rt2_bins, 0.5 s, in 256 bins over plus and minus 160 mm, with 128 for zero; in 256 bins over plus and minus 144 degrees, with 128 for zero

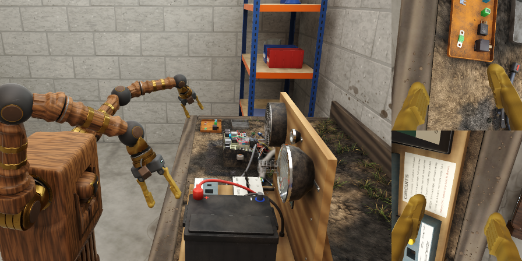R 427 -157 857, 41 -7 -91, -91 7 -41, 71. L 460 753 841, 32 42 -85, 83 32 46, 70. Camera 570 -1024 1386, -5 94 -35, 100 6 0

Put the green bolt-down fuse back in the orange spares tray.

1 128 128 128 128 128 128 74 128 128 128 128 128 128 76
